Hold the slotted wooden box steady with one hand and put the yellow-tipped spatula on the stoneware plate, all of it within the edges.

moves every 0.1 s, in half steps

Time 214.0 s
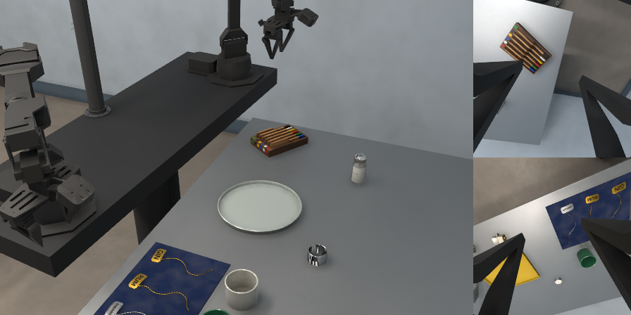C533 R417660433498600503548498588066 L530657635500600501548500588066

R500488500496500499500 L500486500496500499500
R508482515495498496500 L503496499496496499500
R517476537492496493500 L505512497497488501500
R535476568491490489500 L510532495499476504500
R551478594488486486500 L518550491498466506500
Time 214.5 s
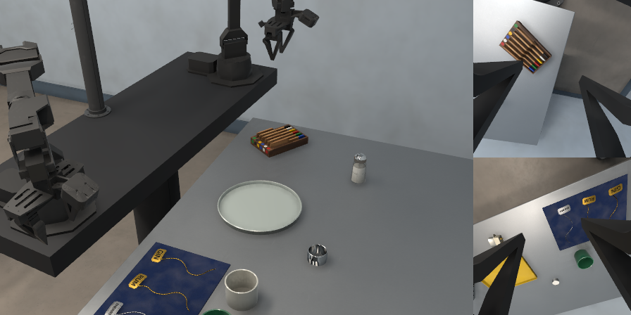C533 R419661437499600503546497589066 L530658635499600500544500590066

R564486613490482484500 L520564490498460508500
R570494622493480483500 L523568488498456508500
R572498627493478483500 L522570490498454508500
R572502628495478484500 L522572490498454508486
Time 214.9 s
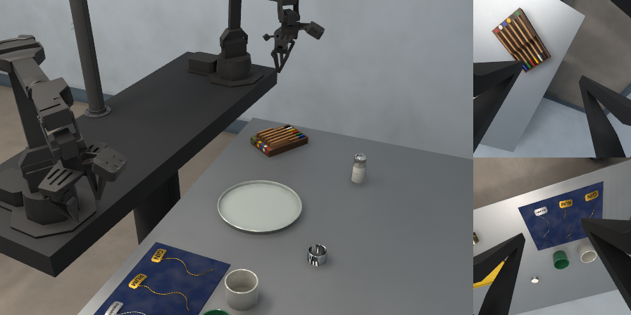C533 R429662454506600502538496593066 L533668633495600499522502597066

R571502630495478484500 L520574492497456510500
R571502630495478482500 L518574491497456510485
R571500630495476482500 L516574490497454510500
R572500628497476482500 L513574492498454508486
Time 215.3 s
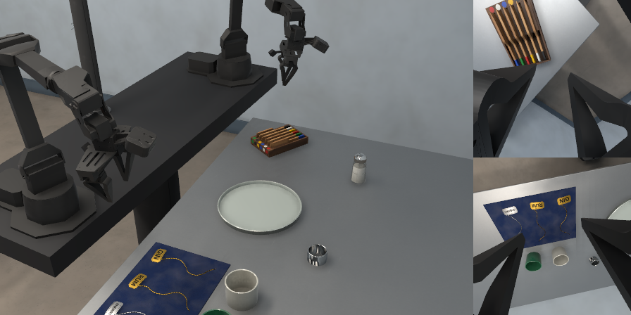C533 R440664473512599502527494596066 L536680632491600497498503600038

R572502628497476482500 L513574494498454508500
R572504628497478482500 L511574493498454508486
R574512627499478485500 L511576493498454508500
R575524625499478489500 L509576492498454508500
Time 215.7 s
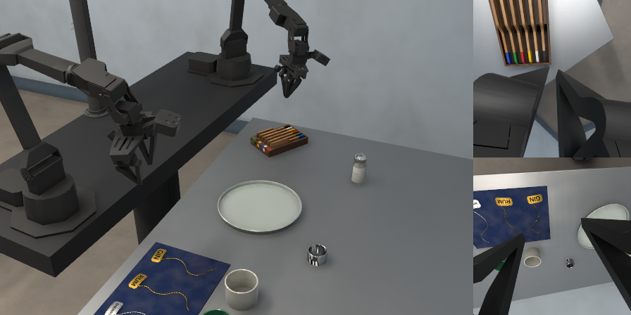C533 R451667492518598504516493599066 L537692631488599494474503596010

R577530626501476490500 L506574494498456508500
R579532625501476492500 L503566497498460508500
R581528627499476489500 L503554499498466506500
R580524629500476487500 L502538501498476506500
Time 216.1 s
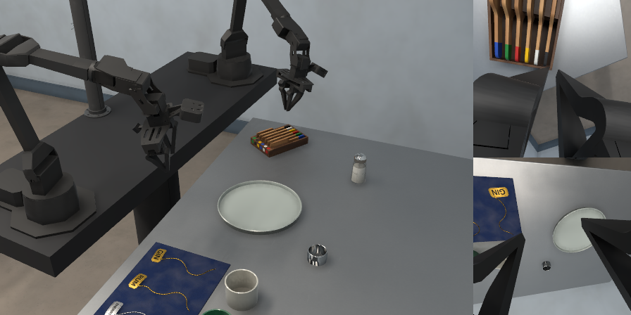C533 R463672510521597507504492600066 L538702630486599490453502588010

R582516630499478485500 L502524501499484504500
R582512630499478485500
R582512630499478483500
R581514632501476484500 L503500499
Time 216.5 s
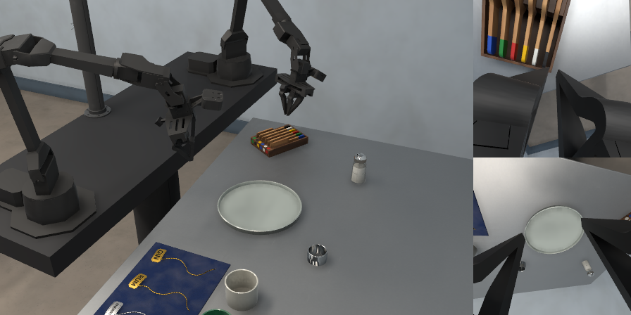C533 R474676529526596509493493599066 L538706630485598490448501585010

R583516634501476484500
R580516635501478485500
R578516635501478485500
R576516634501478484486
